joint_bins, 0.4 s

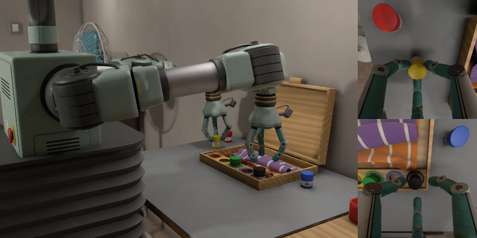R joints 99 21 -107 74 -107 95 -38, 594 -124 90, 1 0 -100, -50 -86 -1, 49, tips 0 -33 147, 28 16 147, -28 17 147. L joints 90 21 -102 41 -110 91 -67, 692 253 44, 10 0 -99, 50 -87 6, 30, tips 0 23 146, 20 -11 146, -20 -11 146. Torso joints 259. Base. Camera -166 -958 451, 48 85 -22, 87 -50 -1

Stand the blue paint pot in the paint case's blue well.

121 122 123 66 132 123 75 89 128 128 128 128 128 128 128 128 128 150 134 125 159 126 145 144 27 128 128 128 128 128 128 128 128 128 128 128 128 128
